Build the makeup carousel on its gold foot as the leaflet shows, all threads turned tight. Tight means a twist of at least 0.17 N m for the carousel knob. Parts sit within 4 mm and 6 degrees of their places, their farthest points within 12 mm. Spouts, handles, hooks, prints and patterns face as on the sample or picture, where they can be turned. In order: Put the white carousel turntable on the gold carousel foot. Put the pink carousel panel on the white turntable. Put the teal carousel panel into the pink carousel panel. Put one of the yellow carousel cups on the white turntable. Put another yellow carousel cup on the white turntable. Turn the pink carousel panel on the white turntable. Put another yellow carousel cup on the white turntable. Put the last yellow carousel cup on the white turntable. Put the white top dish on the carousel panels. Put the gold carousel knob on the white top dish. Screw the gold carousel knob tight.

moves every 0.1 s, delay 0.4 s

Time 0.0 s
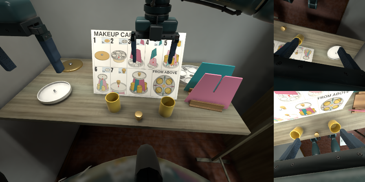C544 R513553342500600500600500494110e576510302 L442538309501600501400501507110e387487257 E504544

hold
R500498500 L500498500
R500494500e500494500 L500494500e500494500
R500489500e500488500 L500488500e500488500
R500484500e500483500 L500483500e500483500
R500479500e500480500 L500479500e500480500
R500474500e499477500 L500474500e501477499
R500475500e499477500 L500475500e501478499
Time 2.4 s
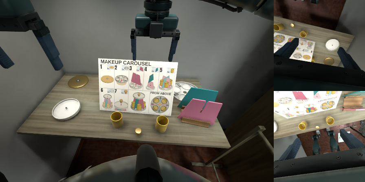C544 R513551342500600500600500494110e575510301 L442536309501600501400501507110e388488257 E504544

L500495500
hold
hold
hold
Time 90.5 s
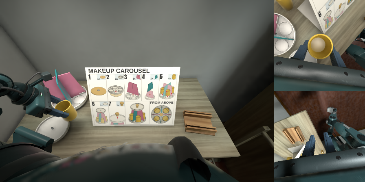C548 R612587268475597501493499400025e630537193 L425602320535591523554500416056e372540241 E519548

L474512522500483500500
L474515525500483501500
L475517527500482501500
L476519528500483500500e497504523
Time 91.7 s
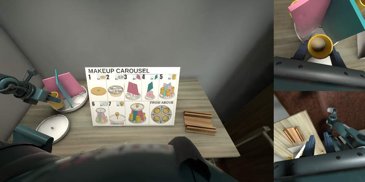C548 R612587268475597501493499400025e630537192 L395619346513591540596500471056e370541256 E519548

hold
L502502503
L503504506
L502506506501500500500
L502507504
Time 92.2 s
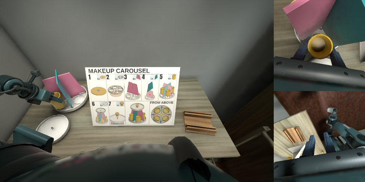C548 R612587268475597501493499400025e630537193 L395621348512591541596499472056e371541259 E519548

L501508502
L500507501
L500505500
hold
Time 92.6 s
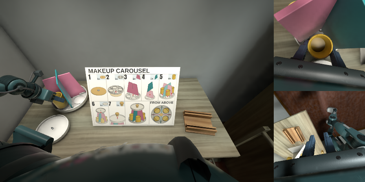C548 R612587268475597501493499400025e630537192 L396624350512590541596500472056e371540262 E519548

hold
L500501500500500500508
hold
L500500500
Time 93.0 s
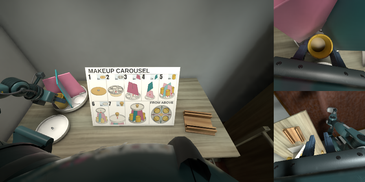C548 R612587268475597501493499400025e630537193 L396626351513590542596500472056e371540264 E519548

hold
L499496497
L497490491
L495481485499499500500e499504475
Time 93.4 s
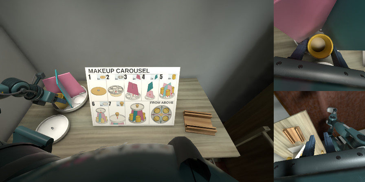C548 R612587268475597501493499400025e630537193 L396626350513590542596500472064e371540264 E519548

L492471481499497500500
L491464484498493500500
L490461490496488501500
L492462498495485501500e500498494
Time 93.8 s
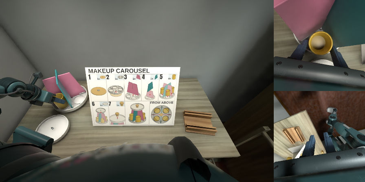C548 R612587268475597501493499400025e630537192 L395623348512590541596500472064e371540261 E519548

L493467502494483500500e500502505
L495474505494483500500
L498481509494483500500
L500487510494483500500
